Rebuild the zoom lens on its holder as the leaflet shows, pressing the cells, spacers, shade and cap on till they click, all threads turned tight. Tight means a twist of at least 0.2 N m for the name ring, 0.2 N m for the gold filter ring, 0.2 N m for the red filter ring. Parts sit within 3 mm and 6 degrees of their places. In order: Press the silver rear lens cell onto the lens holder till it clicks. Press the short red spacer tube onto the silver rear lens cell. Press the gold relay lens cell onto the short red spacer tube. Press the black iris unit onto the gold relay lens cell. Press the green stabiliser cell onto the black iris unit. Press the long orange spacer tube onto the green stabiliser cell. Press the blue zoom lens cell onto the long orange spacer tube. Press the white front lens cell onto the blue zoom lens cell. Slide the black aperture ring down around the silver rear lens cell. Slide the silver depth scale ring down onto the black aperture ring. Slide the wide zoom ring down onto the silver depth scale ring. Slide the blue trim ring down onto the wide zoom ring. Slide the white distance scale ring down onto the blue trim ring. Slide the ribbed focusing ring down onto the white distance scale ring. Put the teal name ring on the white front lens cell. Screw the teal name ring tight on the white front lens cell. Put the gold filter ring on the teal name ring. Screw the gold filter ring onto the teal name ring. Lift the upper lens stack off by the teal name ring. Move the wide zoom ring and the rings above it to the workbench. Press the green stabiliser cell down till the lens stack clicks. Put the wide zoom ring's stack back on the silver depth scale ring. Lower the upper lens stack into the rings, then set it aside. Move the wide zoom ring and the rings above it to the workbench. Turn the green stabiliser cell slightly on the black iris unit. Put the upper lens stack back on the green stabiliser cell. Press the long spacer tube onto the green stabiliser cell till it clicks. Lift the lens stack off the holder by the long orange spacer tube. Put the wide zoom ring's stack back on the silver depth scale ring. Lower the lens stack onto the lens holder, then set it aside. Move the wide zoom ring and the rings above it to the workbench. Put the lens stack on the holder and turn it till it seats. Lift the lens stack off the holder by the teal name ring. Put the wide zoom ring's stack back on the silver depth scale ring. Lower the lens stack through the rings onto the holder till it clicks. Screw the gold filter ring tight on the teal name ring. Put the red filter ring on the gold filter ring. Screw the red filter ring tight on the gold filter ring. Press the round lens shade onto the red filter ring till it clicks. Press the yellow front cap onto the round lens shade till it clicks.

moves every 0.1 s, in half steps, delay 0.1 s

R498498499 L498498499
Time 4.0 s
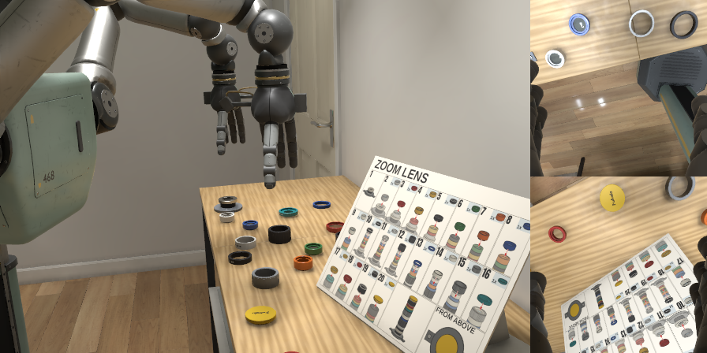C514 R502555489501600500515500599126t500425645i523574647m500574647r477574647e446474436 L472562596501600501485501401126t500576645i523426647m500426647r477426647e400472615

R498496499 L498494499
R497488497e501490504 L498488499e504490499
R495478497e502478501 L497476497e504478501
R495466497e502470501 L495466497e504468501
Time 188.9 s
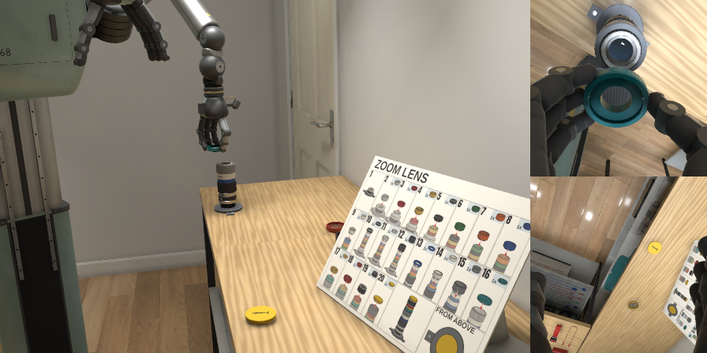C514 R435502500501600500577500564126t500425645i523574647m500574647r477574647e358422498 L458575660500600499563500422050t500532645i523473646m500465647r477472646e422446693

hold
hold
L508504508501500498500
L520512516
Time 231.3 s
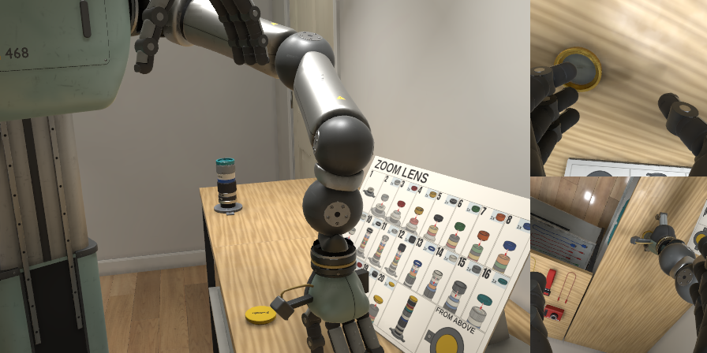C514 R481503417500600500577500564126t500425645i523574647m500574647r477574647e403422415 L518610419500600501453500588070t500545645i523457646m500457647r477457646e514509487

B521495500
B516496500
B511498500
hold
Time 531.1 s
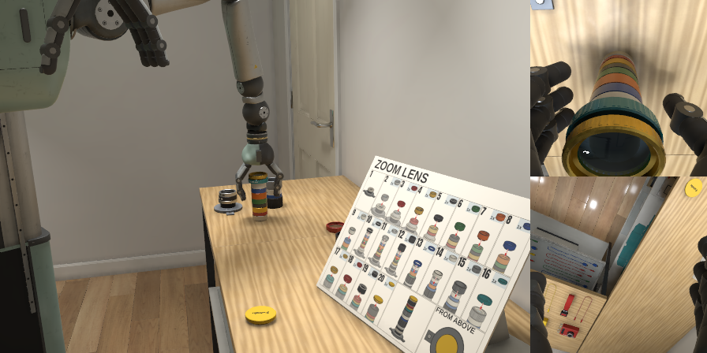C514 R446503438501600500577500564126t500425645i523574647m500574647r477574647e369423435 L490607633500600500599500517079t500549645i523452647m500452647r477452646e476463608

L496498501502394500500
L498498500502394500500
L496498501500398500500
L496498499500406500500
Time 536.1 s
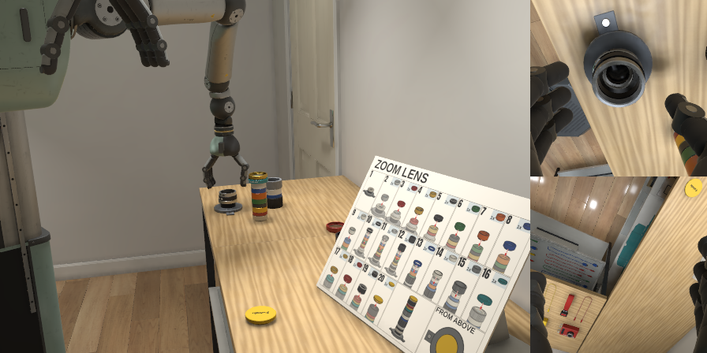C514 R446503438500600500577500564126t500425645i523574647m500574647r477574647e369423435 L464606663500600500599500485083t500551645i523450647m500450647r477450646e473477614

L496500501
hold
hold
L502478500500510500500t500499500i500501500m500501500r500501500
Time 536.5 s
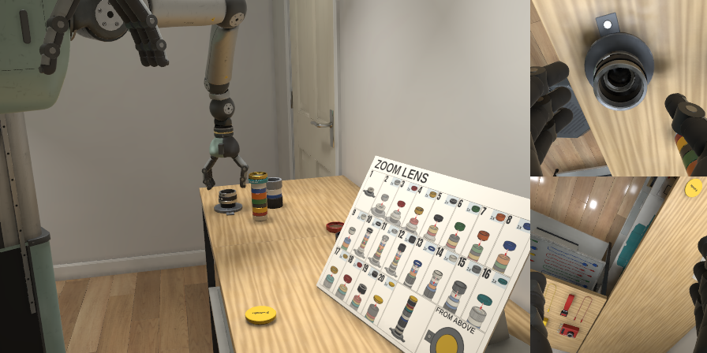C514 R446502438501600500577500564126t500425645i523574647m500574647r477574647e369423436 L463607663500600500599500486083t500551645i523450647m500450647r477450646e474479613

L506458501500524500500
L524452505500546500500
L543456506498568499500
L565466507498578500500
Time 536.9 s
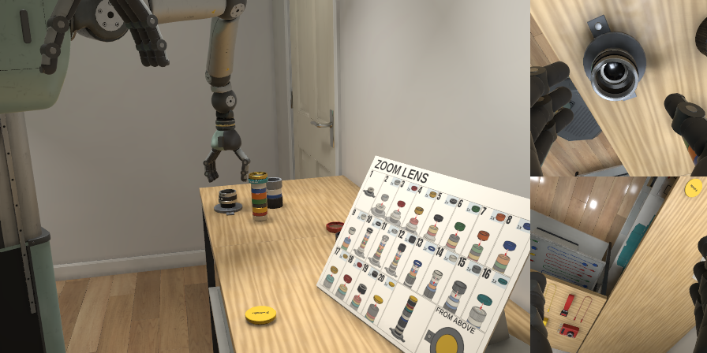C514 R446502438501600500577500564126t500425645i523574647m500574647r477574647e369423436 L465602664500600500596500473082t500550645i523451647m500451647r477451646e474473612

L584476509500580500500
L593492509500574500500
L593506509500564500500
L581516505500546500500
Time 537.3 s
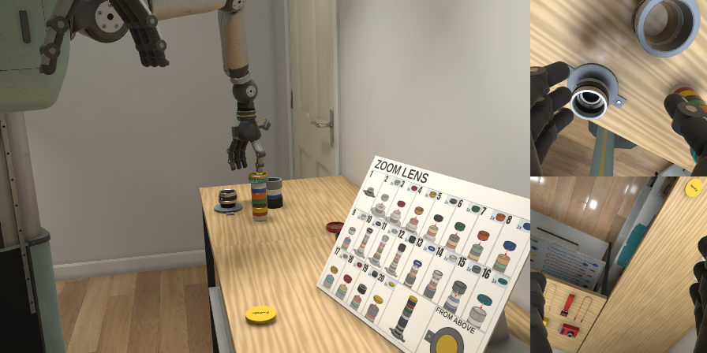C514 R446503438501600500577500564126t500425645i523574647m500574647r477574647e369423436 L484595665500600500560500420082t500550645i523451647m500451647r477451646e476470610

L562520502500526498500
L537520499500510498500
L516516500
L506506501
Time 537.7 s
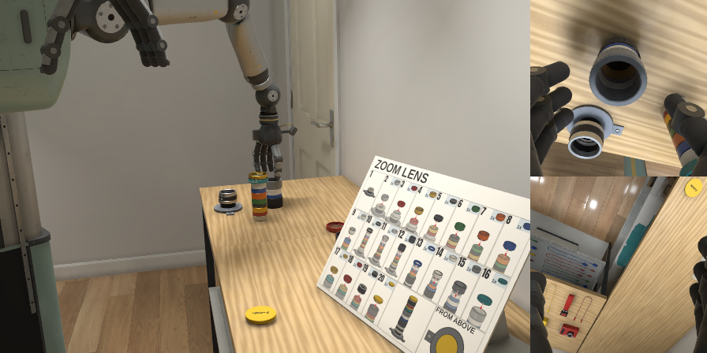C514 R446503438500600500577500564126t500425645i523574647m500574647r477574647e369423436 L498599666500600500540500408082t500550645i523451647m500451647r477451646e476477611

hold
L498498499
hold
L496502501t500499500i500502500m500502500r500502500
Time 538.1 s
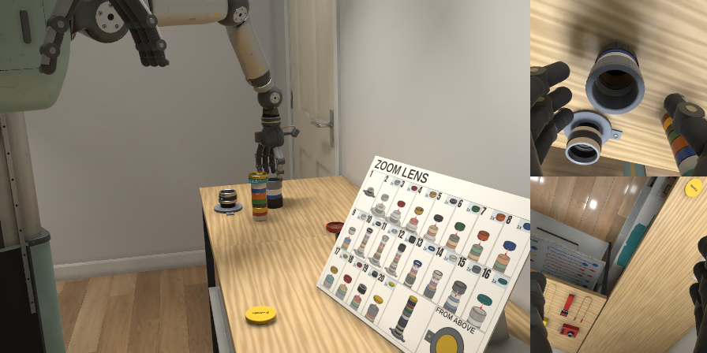C514 R446502438501600500577500564126t500425645i523574647m500574647r477574647e369423436 L500601666500600500540500408082t500550645i523451647m500451647r477451646e476478611

L496522501t500498500m500501500
L496544499500502500500t500494500i500504500m500504500r500504500
L496558499t500498500i500502500m500502500r500502500
L498562500t500497500i500502500m500503500r500503500
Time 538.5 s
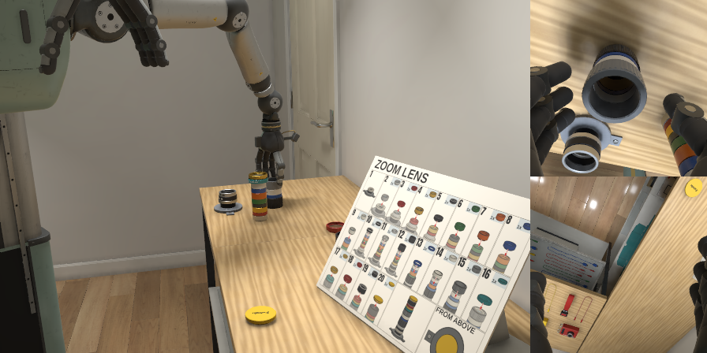C514 R446503438501600500577500564126t500425645i523574647m500574647r477574647e369423436 L500606666500600500540500408079t500549645i523453647m500452647r477453646e475483612

L498556500t500502500m500501500
L498542500t500498500i500505500m500504500r500505500
L496528499t500497500i500505500m500505500r500505500
L496516499t500496500i500505500m500505500
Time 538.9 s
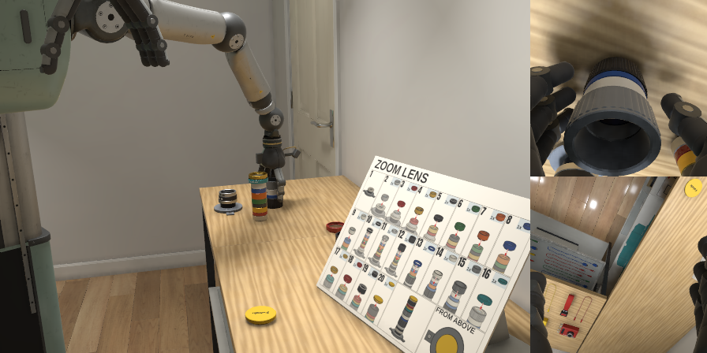C514 R446503438501600500577500564126t500425645i523574647m500574647r477574647e369423436 L500618666500600500540500408075t500548645i523455647m500455647r477456646e472495614

L498506499
Lm500501500
Lt500493500i500504500m500504500r500505500
Lt500498500i500502500m500502500r500502500
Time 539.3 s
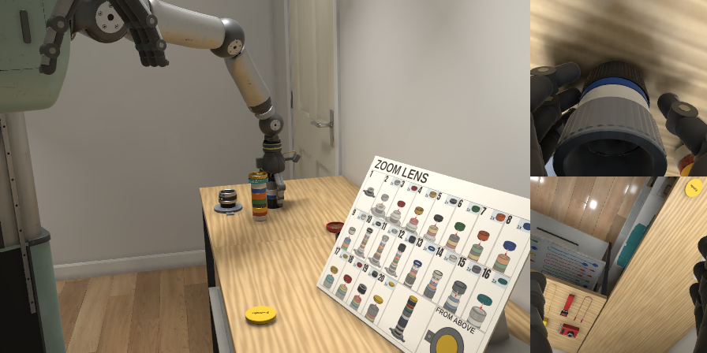C514 R446503438501600500577500564126t500425645i523574647m500574647r477574647e369423436 L500621666500600500540500408067t500544645i523459647m500459647r477460646e472497614

Lt500495500i500505500m500505500r500505500
Lt500494500i500507500m500508500r500507500
Lt500490500i500510500m500511500r500510500
Lt500489500i500505500m500505500r500505500
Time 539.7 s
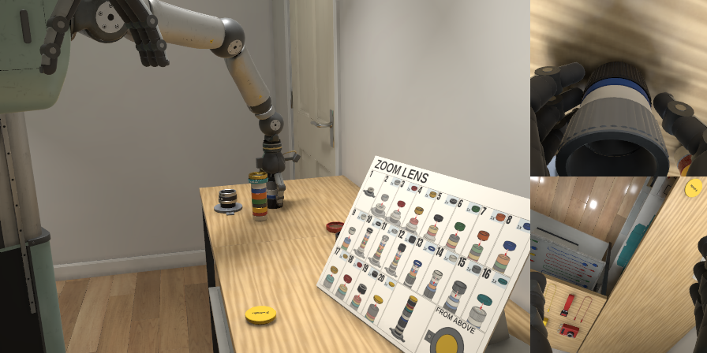C514 R446503438501600500577500564126t500425645i523574647m500574647r477574647e369423436 L500621666500600500540500408059t500539645i523464647m500463647r477464646e472497614

Lt500501500i500505500m500499500r500505500
Lt500496499i500501500m500504499r500501500
L496498501t500491497i500504499m500509498r500504499
Lt500483496i500507499m500512498r500507499
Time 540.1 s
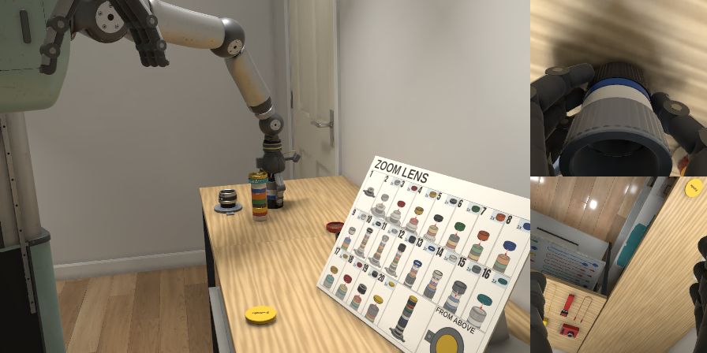C514 R446503438501600500577500564126t500425645i523574647m500574647r477574647e369423436 L500621666500600500540500408055t500536645i523471647m500464647r477471647e472497614

Lt500482496i500507498m500513498r500508498
Lt500482496i500507499m500514498r500509498
Lm500515498
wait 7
L497496497
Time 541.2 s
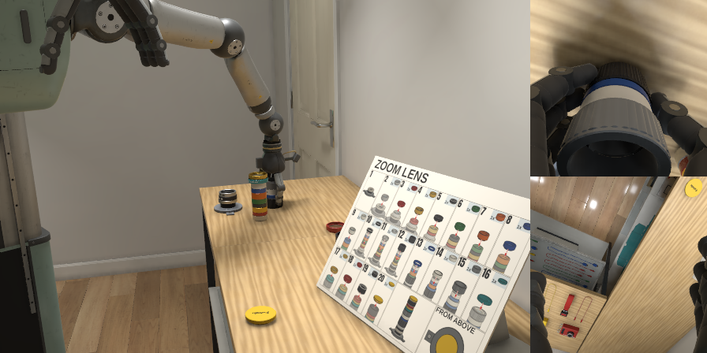C514 R446503438501600500577500564126t500425645i523574647m500574647r477574647e369423436 L500621666500600500540500408052t500534645i523473646m500465647r477472646e472497614

hold
hold
hold
L496492501
L496484501
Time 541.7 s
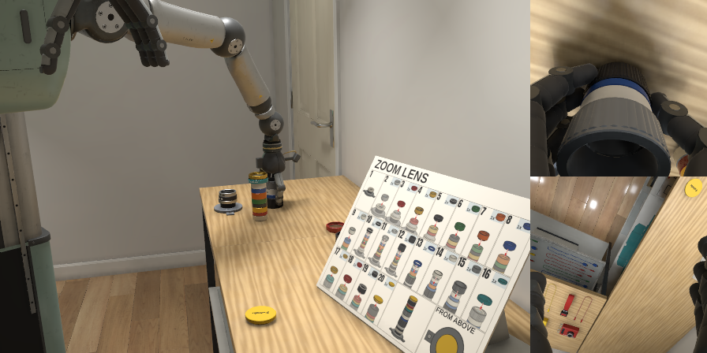C514 R446503438501600500577500564126t500425645i523574647m500574647r477574647e369423436 L500621666500600500540500408052t500534645i523473646m500465647r477472646e472497614

L496470501
L496458499
L491446498
L481444496
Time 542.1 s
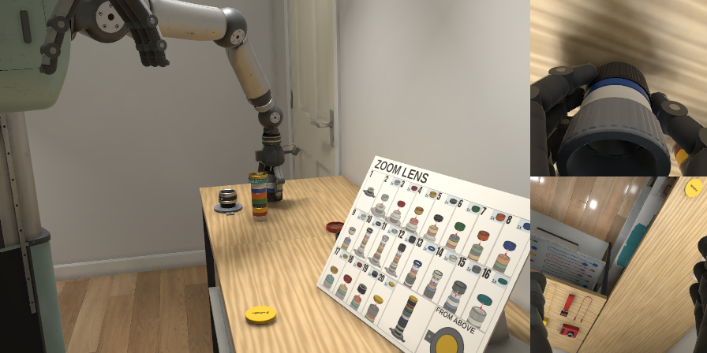C514 R446503438500600500577500564126t500425645i523574647m500574647r477574647e369423436 L499614666500600500540500408052t500534645i523474646m500465647r477472646e473491613

L466446496
L452452495
L439460494
L430472492
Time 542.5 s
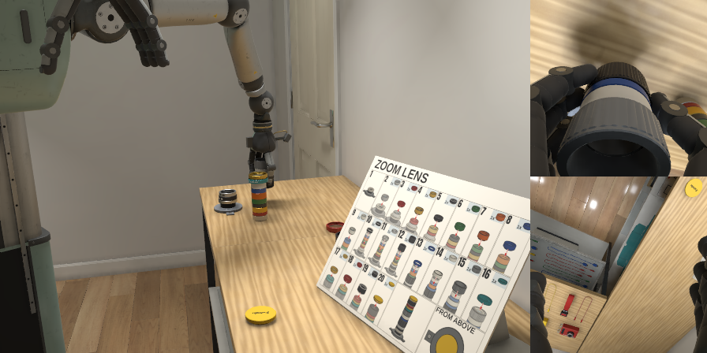C514 R446503438500600500577500564126t500425645i523574647m500574647r477574647e369423436 L491603665500600500539500408052t500534645i523474646m500465647r477472646e476478611

L428484492e498482500
L427490495e497488503
L431498494
L435504495
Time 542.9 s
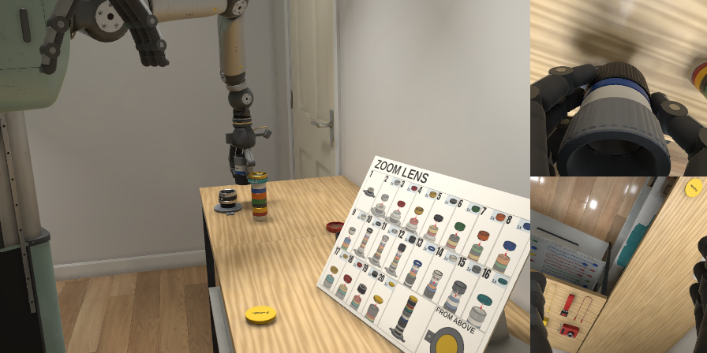C514 R446503438500600500577500564126t500425645i523574647m500574647r477574647e369423435 L476600664500600500539500408052t500534645i523474646m500465647r477472646e476473611

L443508495
L456512496
L467514498
L479512499500498500500
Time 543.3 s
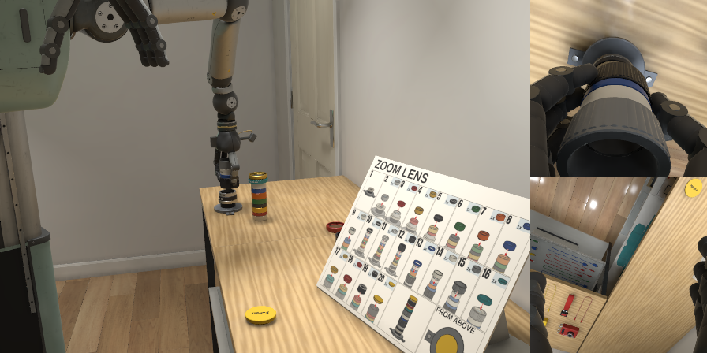C514 R446503438501600500577500564126t500425645i523574647m500574647r477574647e369423435 L466603663500600500539500408052t500534645i523474646m500465647r477472646e475475612

L489506498
hold
hold
L498498500
L498502500
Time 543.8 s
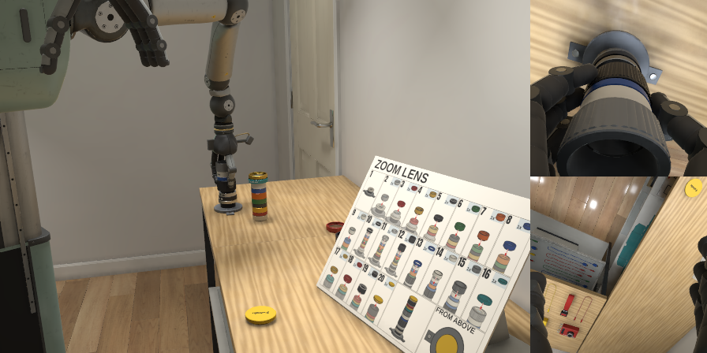C514 R446503438501600500577500564126t500425645i523574647m500574647r477574647e369423435 L464605662500600500540500408052t500534645i523474646m500465647r477472646e475477612

L496504501
L498504499
L498502499
hold
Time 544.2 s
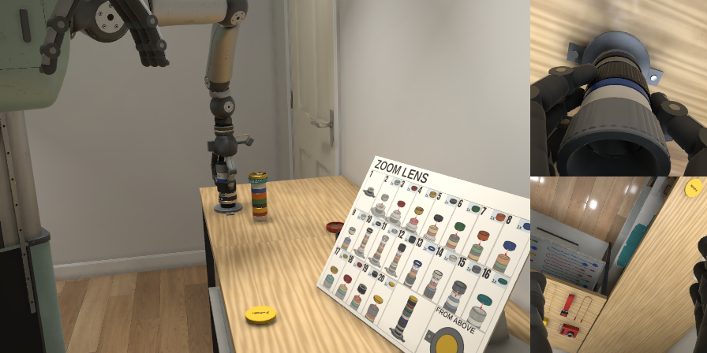C514 R446503438501600500577500564126t500425645i523574647m500574647r477574647e369423435 L464606662500600500540500408052t500534645i523474646m500465647r477472646e475478612

L496500501
L496502501
hold
L498502500
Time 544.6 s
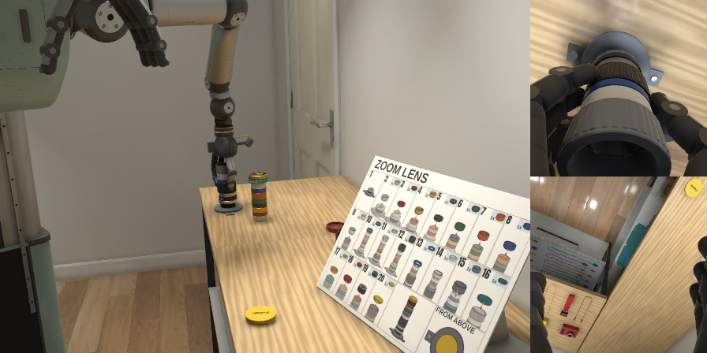C514 R446503438501600500577500564126t500425645i523574647m500574647r477574647e369423435 L464606663500600500540500408052t500534645i523474646m500465647r477472646e475479612

hold
L498498500
hold
L496498499
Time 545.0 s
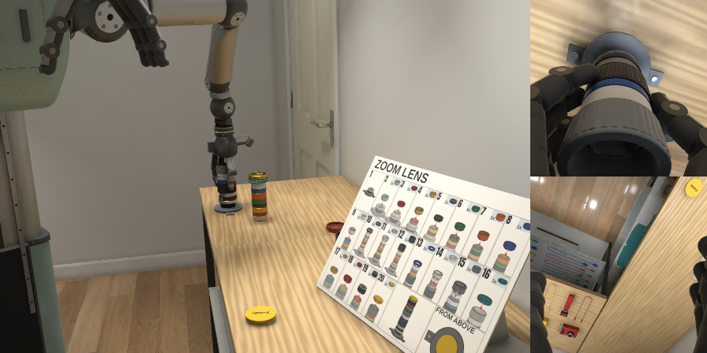C514 R446503438501600500577500564126t500425645i523574647m500574647r477574647e369423435 L464606663500600500540500408052t500534645i523474646m500465647r477472646e475479612

L496498499
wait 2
L498500500t500487498i500505499m500511498r500506499
L500500502500502498500t500496500i500502500m500504500r500502500
Lt500501500i500499500m500499500r500499500
hold
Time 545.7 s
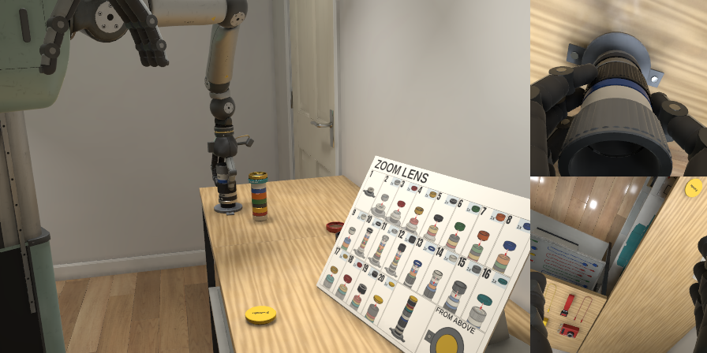C514 R446503438501600500577500564126t500425645i523574647m500574647r477574647e369423435 L464606663500600500540500408053t500535645i523474646m500465647r477472646e475479612

Li500499500m500499500r500499500
Lt500500499i500498500m500499500r500499500
Lt500503500i500496500m500497500r500497500
Lt500507500i500490500m500493500r500490500
Lt500508500i500488500r500488500
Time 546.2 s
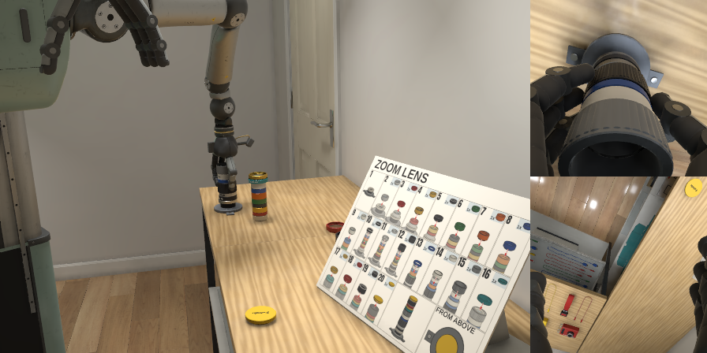C514 R446503438501600500577500564126t500425645i523574647m500574647r477574647e369423435 L464606663501600500539500408058t500538645i523470646m500462647r477469646e475479612

Lt500505500m500496499r500491500
Lt500501500m500500499r500496500
Lt500501500i500497500m500500499r500498500
Lt500504500i500494500m500497500r500495500
hold
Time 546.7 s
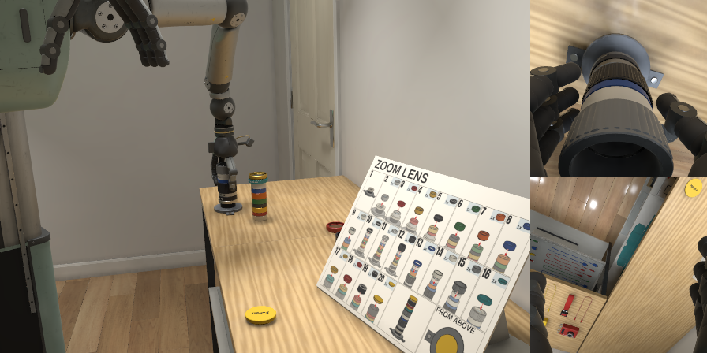C514 R446503438501600500577500564126t500425645i523574647m500574647r477574647e369423435 L464607663501600500539500408068t500543645i523460646m500457646r477459646e475479612

Lt500504500
hold
hold
L496496501i500499500m500499500r500499500
L496484501t500503500i500497500m500498500r500497500
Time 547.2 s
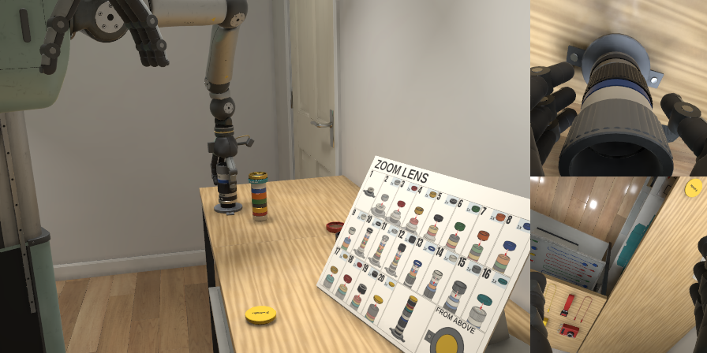C514 R446503438501600500577500564126t500425645i523574647m500574647r477574647e369423435 L464606663501600500539500408075t500547645i523455646m500454646r477455646e475479612

L496468499
L498450499t500502500i500498500m500498500r500498500
L498436500
L496432501
